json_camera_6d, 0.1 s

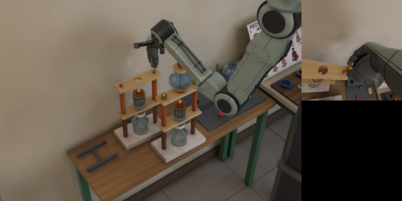R 15 -159 1817, 3 73 68, -13 -67 73, 13, tips 19 41 148, 31 76 150, 7 70 149, -14 52 67. Base. Camera 1509, -2 -73 -68
{"arm": {"position": [0.015, -0.159, 1.817], "rotation": [-0.990, 0.115, -0.076, -0.134, -0.672, 0.728], "gripper": 0.013, "thumb": [0.019, 0.041, 0.148], "index": [0.031, 0.076, 0.150], "middle": [0.007, 0.070, 0.149], "ring": [-0.014, 0.052, 0.067]}, "base": [0.000, 0.000, 0.000]}

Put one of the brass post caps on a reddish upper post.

{"arm": {"position": [0.015, -0.152, 1.824], "rotation": [-0.991, 0.107, -0.084, -0.134, -0.675, 0.726], "gripper": 0.001, "thumb": [0.021, 0.056, 0.143], "index": [0.029, 0.065, 0.147], "middle": [0.007, 0.066, 0.147], "ring": [-0.014, 0.051, 0.067]}, "base": [0.000, 0.000, 0.000]}
